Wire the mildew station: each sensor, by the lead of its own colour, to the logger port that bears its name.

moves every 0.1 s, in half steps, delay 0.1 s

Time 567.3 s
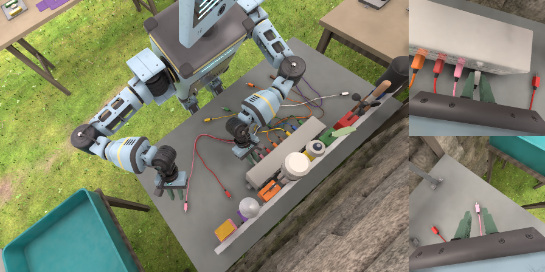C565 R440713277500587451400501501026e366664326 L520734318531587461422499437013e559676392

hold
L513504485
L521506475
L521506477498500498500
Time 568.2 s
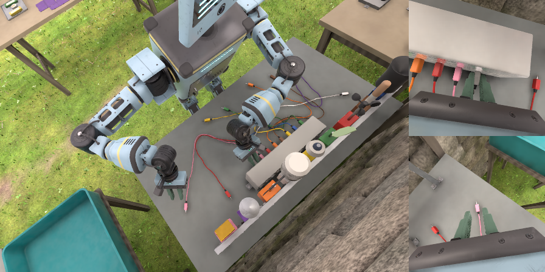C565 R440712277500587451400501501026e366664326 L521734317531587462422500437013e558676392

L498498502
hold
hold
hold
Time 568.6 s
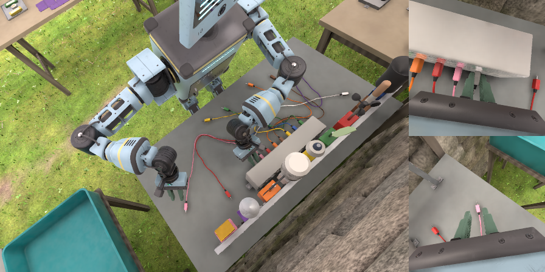C565 R440713277500587451400501501026e366663326 L521734317531587461422500437013e559676392

L498498502500500500513
hold
hold
hold
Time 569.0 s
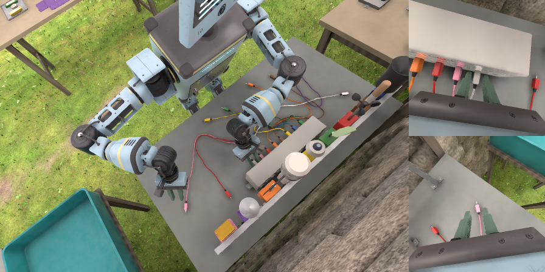C565 R440713277500587451400501501026e366663326 L521733317531587461422500437026e559675392

L500496500
L492474512
L481450525500504500500
L478438543500522500500
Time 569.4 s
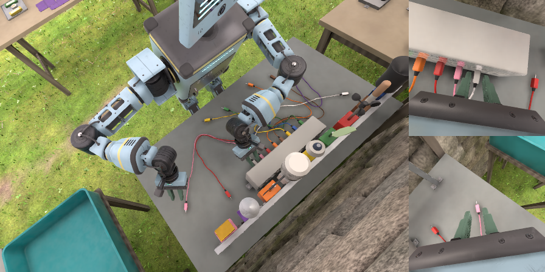C565 R440713277500587451400501501026e366663326 L519730319531586461422500438026e560673392

L484440557500540500500e559462530
L497464566502558500500e578470549
L505488564502570500500e585484564
L509500564502576500500e585494574
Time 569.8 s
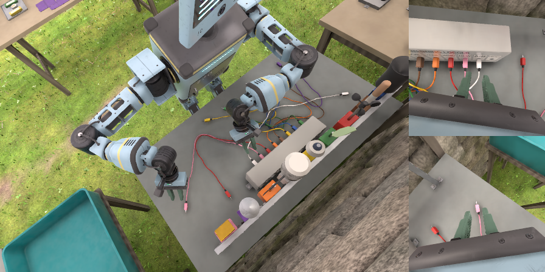C565 R440713277500587451400501501026e366663326 L517720331517586452406500467026e575667401

L509502564502576500500e581496579
L509500566500576502500e571494581
L509500568502576502500
L509502568502576500500
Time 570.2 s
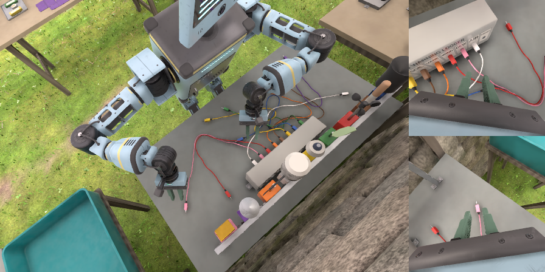C565 R440713277500587451400501501026e366664326 L519720346488586451403500523026e591666419

L511500569500576500500
L511500571500576500500
L511500571502576500500
L513500573502576500500
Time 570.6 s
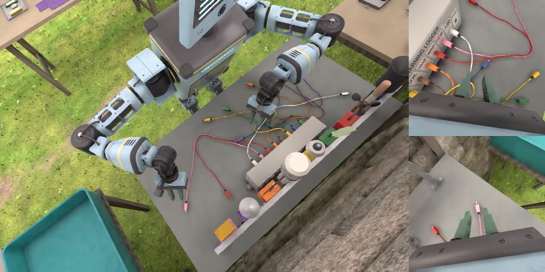C565 R440713277500587451400501501026e366664326 L522719361464586465430500572026e599665434

L515500573500576500500
L515500575500578500500
L515500575502578500500e507506524
L517500575502576500500e505502518
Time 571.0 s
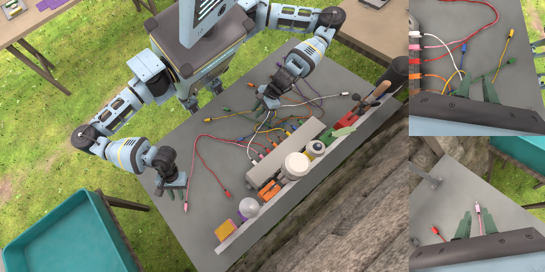C565 R440713277500587451400501501026e366664326 L525719377451586490480500598026e602667442

L519500575500576500500e503502514
L521500575500578500500e502504508
L521500575500578500500e500502502
L523500575502576500500
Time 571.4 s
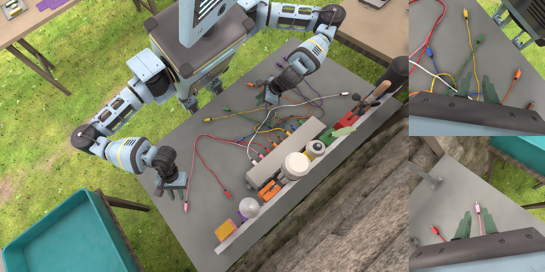C565 R440713277500587451400501501026e366663326 L530719393453586518536500593026e602668445

L523500571502574500500
L522500559500564500500
L516500545500548500500e500494498
L509500524500526500500
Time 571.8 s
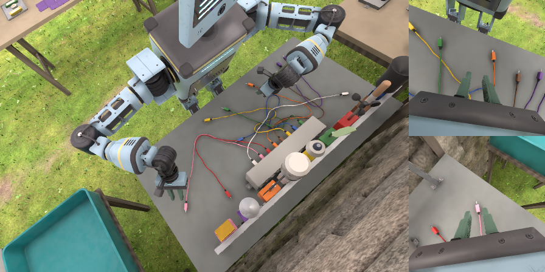C565 R440713277500587451400501501026e366663326 L534719407467586538576500565026e602668445

hold
hold
L500500500
hold
B500495500
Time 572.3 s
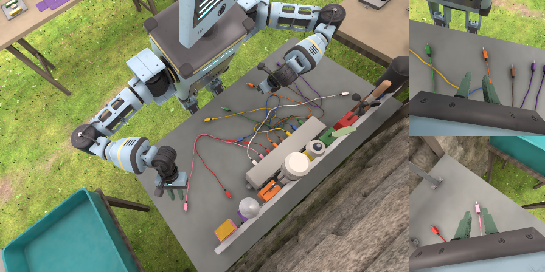C565 R440713277500587451400501501026e366663326 L535719409470586541581500559026e602667445

B499487500
B499479500
R494504496500500500500 B500476500
R498502498 B500478500
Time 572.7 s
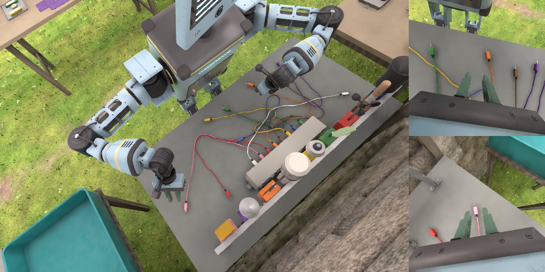C565 R435713273500587451400500501026e360663321 L530719405470586541581500559026e596667440

B500485500
hold
hold
hold
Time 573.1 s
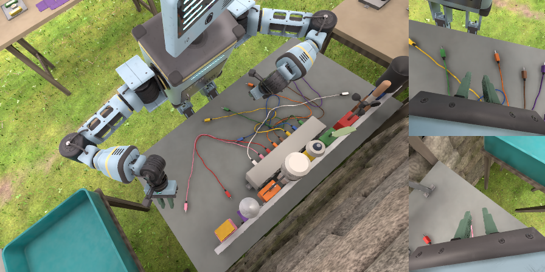C565 R431713269500587451400500501026e357663319 L525719402470586541581500559026e593667437

hold
hold
hold
hold
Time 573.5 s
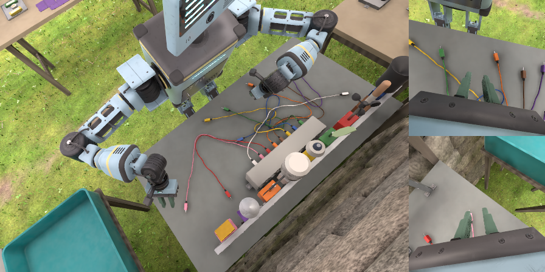C565 R431713270500587451400500501026e357663319 L526719402470586541581500559026e593667438

L521502523
L544502546500502500500
L563504569
L575506583
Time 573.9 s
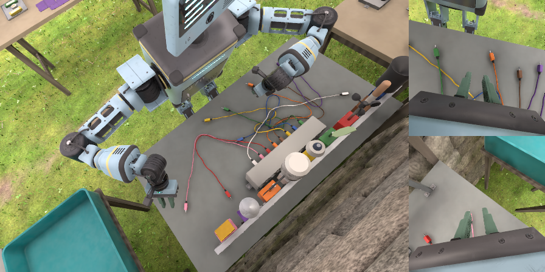C565 R431713270500587451400500501026e357663319 L532719408471586541581500558026e596668451

L578506589e498490634
L580504589e487486632
L580504587
L580506587
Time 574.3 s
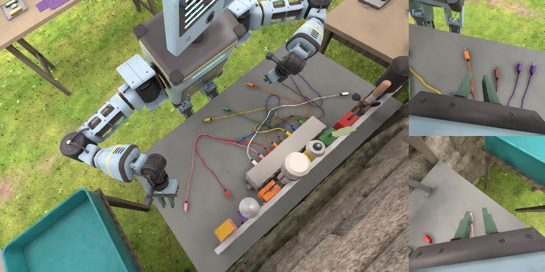C565 R431713270500587451400500501026e357663319 L548721425470587540581500559026e595666473

L580506589
L578510589
L564526587
L547544580
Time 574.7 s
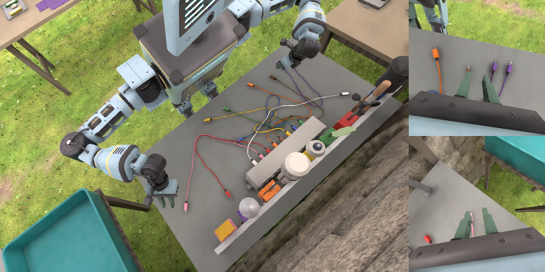C565 R431713270500587451400500501026e357663319 L567723446470587540581500559026e584665503

L524550557
L505544532
L498526512
hold
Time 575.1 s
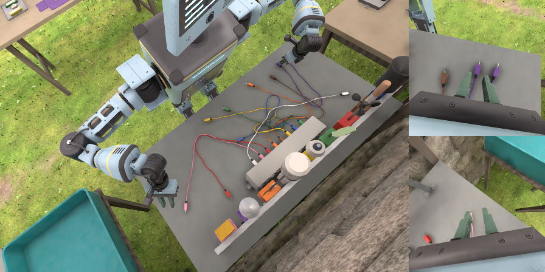C565 R431713270500587451400500501026e357663319 L571732457470586541581500559026e580665509

L498500500
hold
L500500500
hold
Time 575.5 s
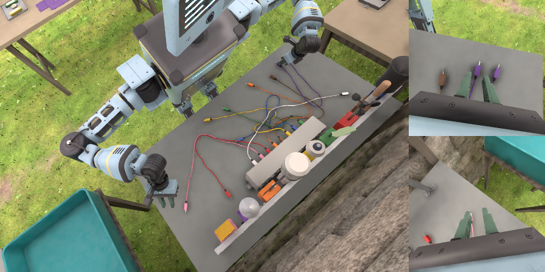C565 R431713270500587451400500501026e357663319 L570733457471587541581500559026e580665509

hold
L496522510500506500500
L489544522500510500500
L487546523498508500500
L489536518
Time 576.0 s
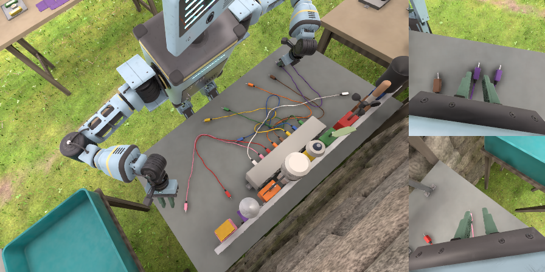C565 R431713270500587451400500501026e357663319 L569739460472586542584500555026e579665509

L496520510
hold
L500500500
L500500500500500500474
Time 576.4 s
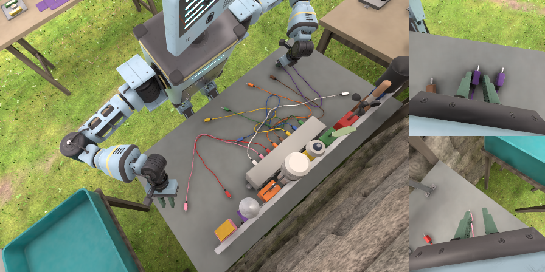C565 R431713270500587451400500501026e357663319 L568742461473587541584500554026e579665510

hold
hold
hold
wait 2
L498468498
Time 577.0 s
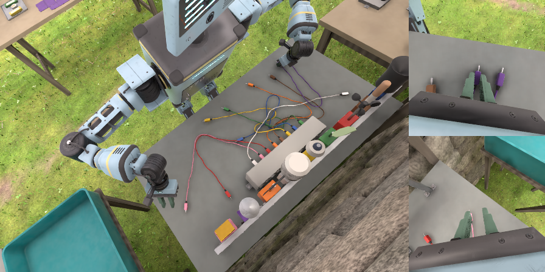C565 R431713270500587451400500501026e357663319 L568742462473587541584500554013e579665510

L498434494500498500500
L491412482500488500500
L478412459502474500500
L461438422502452500500
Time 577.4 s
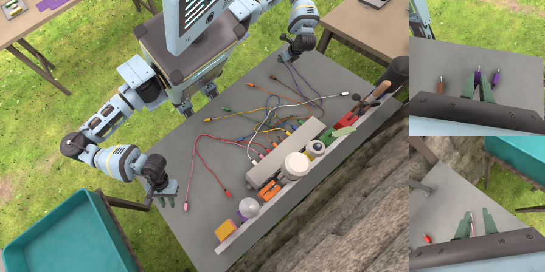C565 R431713270500587451400500501026e357663319 L567728459471587539580500559013e577663512

L446470392500432500500
L439488375500422502500
L437496371500418502500e541506440
L437498369500418500500e535504439
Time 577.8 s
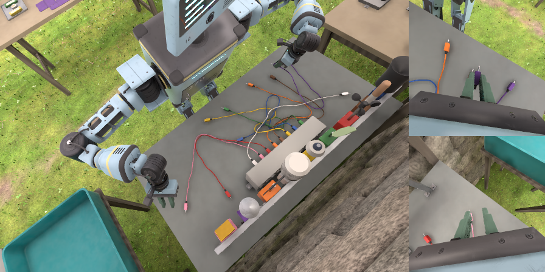C565 R431713270500587451400500501026e357663319 L555722436455587522543500590013e586665499

L439496369498418500500e531500439
L441498371498418500500
L447498374498420500500
L451498384498428500500
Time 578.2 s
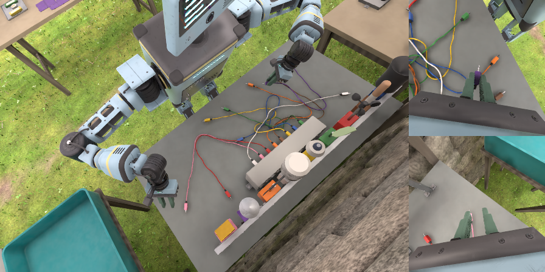C565 R431713270499587451400500501026e357663319 L544721412451587496492499600013e591665488

L454498394498434502500
L458498400498436502500e516500411
L460498402498438500500
L462498404498438500500
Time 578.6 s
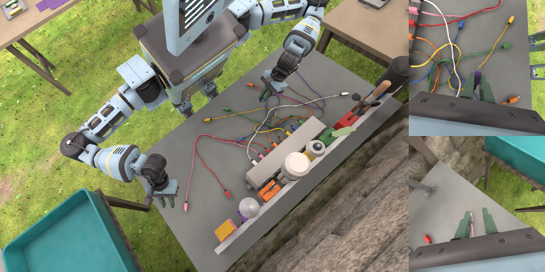C565 R431713270500587451400500501026e357663319 L534721389458587473445499583013e595667471

L460498402498438500500e497532382
L460498398498434500500e483546367
L458498392498430500500
L455496386498426500500
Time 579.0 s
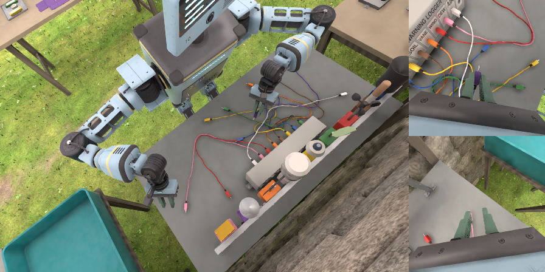C565 R431713270499587451400500501026e357663319 L524721366478587456410500544013e593673437

L453496380498420498500
L451496380498418498500e407512336
L451496382498420500500e390504351
L453498386498422500500e377502369
